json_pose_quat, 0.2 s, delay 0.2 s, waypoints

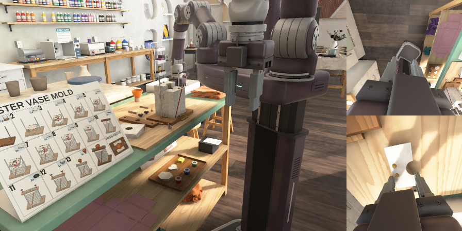R -10 -603 903, 0 1 -100, 47 -88 -1, 55. L 339 288 1156, -1 -1 -100, 35 -94 0, 42. Base. Camera 700 655 1307, -45 -83 -34, -88 48 -3
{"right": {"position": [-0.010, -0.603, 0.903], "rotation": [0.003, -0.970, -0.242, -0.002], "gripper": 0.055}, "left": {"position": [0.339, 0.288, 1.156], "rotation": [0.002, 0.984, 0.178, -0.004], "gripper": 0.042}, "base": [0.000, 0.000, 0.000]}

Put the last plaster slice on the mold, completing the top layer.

{"right": {"position": [-0.010, -0.603, 0.921], "rotation": [0.002, -0.971, -0.240, 0.000], "gripper": 0.048}, "left": {"position": [0.340, 0.289, 1.156], "rotation": [0.002, 0.985, 0.174, -0.004]}}
